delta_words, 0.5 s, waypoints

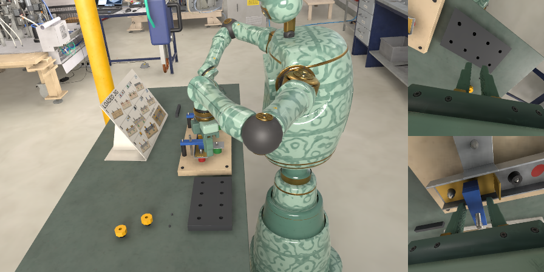R -78 739 1469, -25 97 1, -6 0 -100, 40. L -34 610 950, 0 100 1, 27 1 -96, 18. Base. Camera 1693, -4 50 86, 100 8 0

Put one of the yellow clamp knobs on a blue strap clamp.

R right 5 up 41 away 3 cw 1 tipright 1 L left 37 down 21 near 13 ccw 8 open 32 B500500500
